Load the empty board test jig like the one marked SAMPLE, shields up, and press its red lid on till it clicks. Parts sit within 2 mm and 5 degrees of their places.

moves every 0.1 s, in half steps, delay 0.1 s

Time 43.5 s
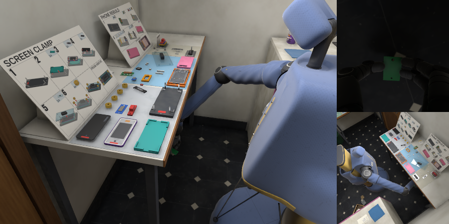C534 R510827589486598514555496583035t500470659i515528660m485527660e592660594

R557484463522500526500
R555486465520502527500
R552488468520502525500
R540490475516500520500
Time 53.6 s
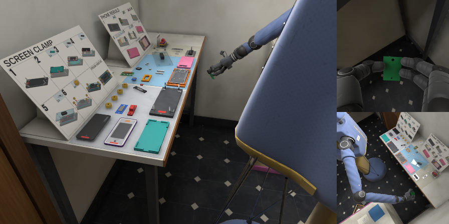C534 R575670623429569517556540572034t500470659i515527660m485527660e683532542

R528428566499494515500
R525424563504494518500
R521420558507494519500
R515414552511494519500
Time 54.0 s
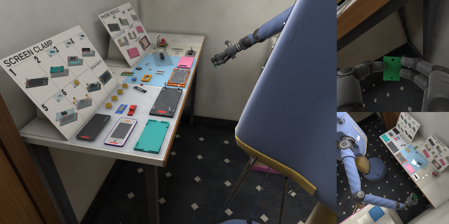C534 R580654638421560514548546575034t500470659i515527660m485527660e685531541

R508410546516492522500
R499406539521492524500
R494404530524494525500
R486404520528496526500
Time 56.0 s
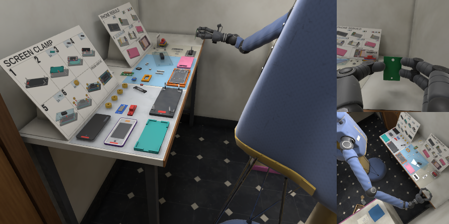C534 R548609655403488523523500597034t500471659i515527660m485526660e661558545

hold
hold
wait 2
R500492494
hold
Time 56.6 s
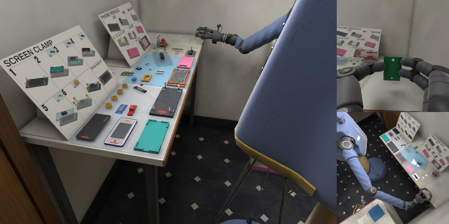C534 R548610655403487523523500597033t500471659i515527660m485526660e661558545

R498492494
hold
hold
hold
R497496497
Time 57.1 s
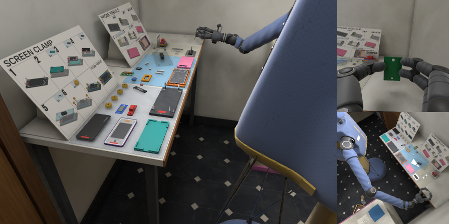C534 R547609655403487523523500597033t500471658i515527660m485526660e661558545

R493498498
R490500497
R489500498
R489500498
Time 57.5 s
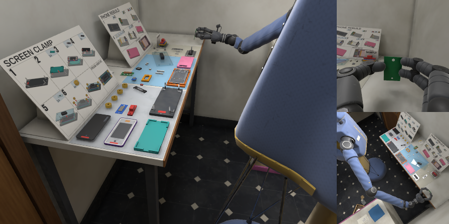C534 R546610655403487523523500597032t500471658i515527660m485525659e660559545

R491500499
R493498498
R491498499
R490498497
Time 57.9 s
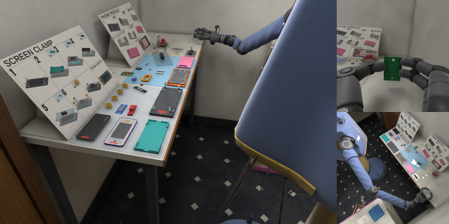C534 R544611656403487523523500597032t500471658i515527660m485525659e657560545

R490500497
R491500499
R489500498
R490500497
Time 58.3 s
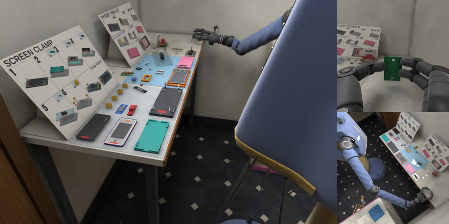C534 R542613656403487523523500597032t500471658i515527660m485525659e655562545

R490500497
R491498499
R491498499501500502500
R495498498
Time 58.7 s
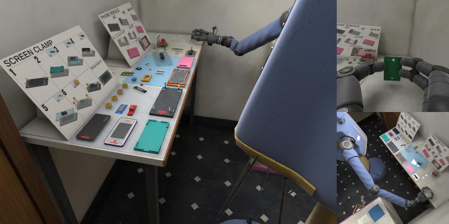C534 R540613657403487523523500597032t500471658i515527660m485525659e653563545

R498500494
hold
R501496496
R499496496
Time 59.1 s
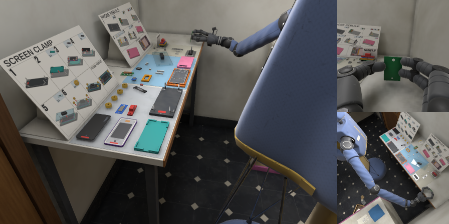C534 R540614657404487523523500597032t500471658i515527660m485525659e651565545

hold
R499496496
R501496496
R501496496
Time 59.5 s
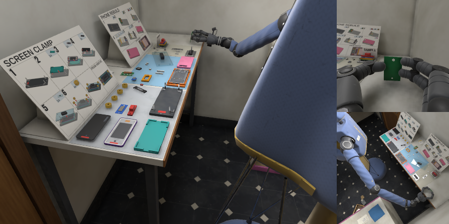C534 R540615657404487523523500597032t500471658i515527660m485525659e651566545

R501496496
R498496494
R498496494
R498496494
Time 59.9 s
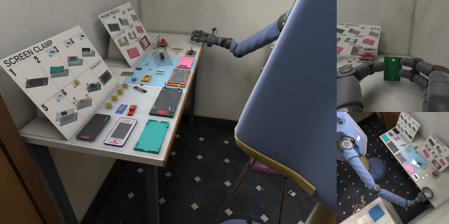C534 R540616657404487523523500597032t500471658i515527660m485525659e650566544

R499496496
R499498496
hold
R501496496
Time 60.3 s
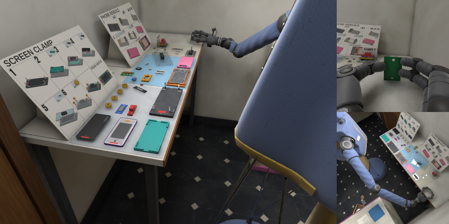C534 R540616657404486523523500597032t500471658i515527660m485525659e650567544

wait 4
R498494494
hold
Rt500499501i500501501m500503502
Rt500495502i500506503m500509504
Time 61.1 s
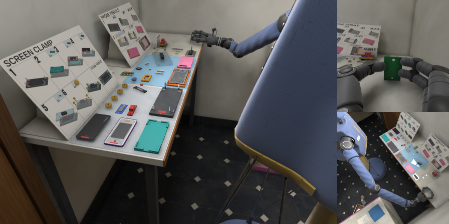C534 R540616657404487523523500597032t500472658i515527660m485524659e650567544

Rt500491503i500510504m500513505
Ri500510503m500512504
Ri500508502m500509503
Ri500505501m500506502
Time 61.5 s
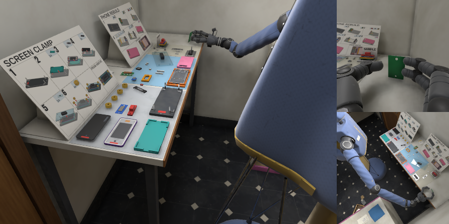C534 R540616657404487523523500597048t500464661i515536664m485535663e650567544

Rm500504502
hold
Rt500499501
Ri500499499m500501500
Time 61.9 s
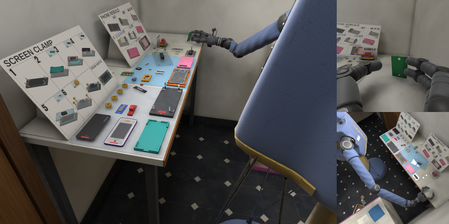C534 R540616657404487523523500597055t500463662i515541665m485540666e650567544

R500494494499500498500t500499501i500498499m500499499
R502494493499500496500i500497499
R506494494499500492500m500499500
R507494491497500486500i500497500m500498500
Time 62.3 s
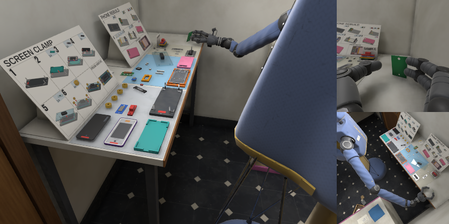C534 R540616656403488523523500597055t500462663i515539665m485539665e651565545

R509494490496500484500i500499500
R513494489496500482500
R512498487495500481500
R513496489497500480500
